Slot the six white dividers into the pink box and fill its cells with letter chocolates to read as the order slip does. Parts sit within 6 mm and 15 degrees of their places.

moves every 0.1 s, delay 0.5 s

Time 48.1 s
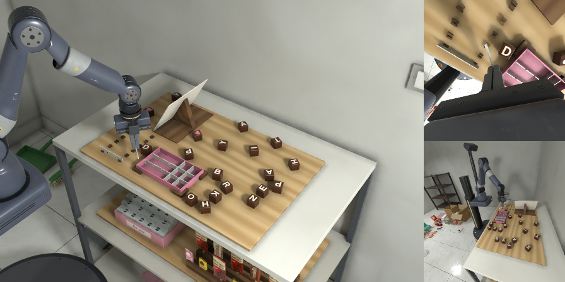C539 R439757554500600500597500523001e384636531

R522501487500523500500
R515501491500516500500
R509500494499510499500
R504500497499505499500
hold
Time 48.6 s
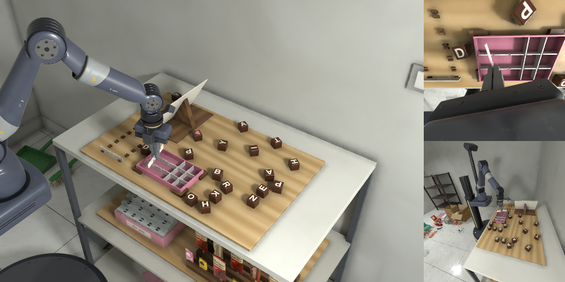C539 R456758545500600500592501461001e394642528

hold
hold
hold
R499499500
hold
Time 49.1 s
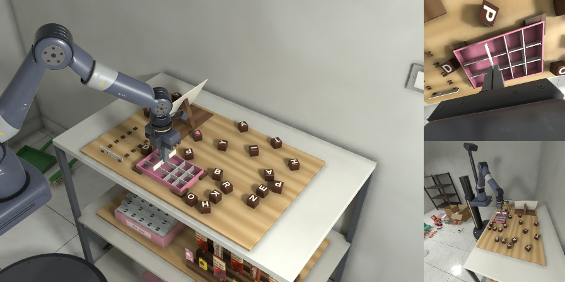C539 R463758541500600500581500441001e399646526

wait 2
R499502500
R500504500
R500506499
R500507499501500500500
R499507499
R499505500
R499505500
R500505500
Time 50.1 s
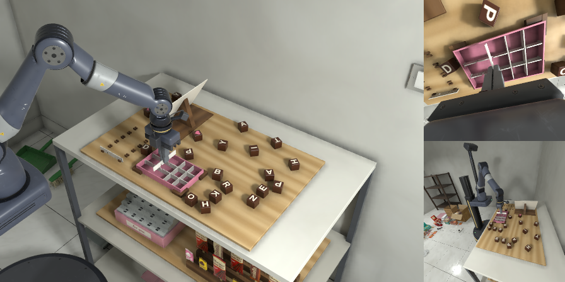C539 R462759541500600500581500441001e399646526

R500506500
R500507500
R499508499
R499506499
R499503500
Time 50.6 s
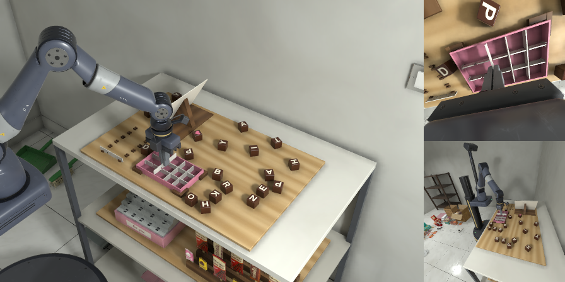C539 R462763541500600501581500441001e401647526

hold
hold
R500501500500500500511
hold
hold
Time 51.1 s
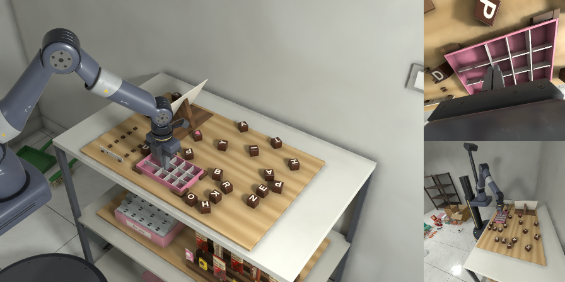C539 R463767541500600501581500441001e403649527

hold
R499496500
R499490500
R497484500500498500500
R494480501500495500500
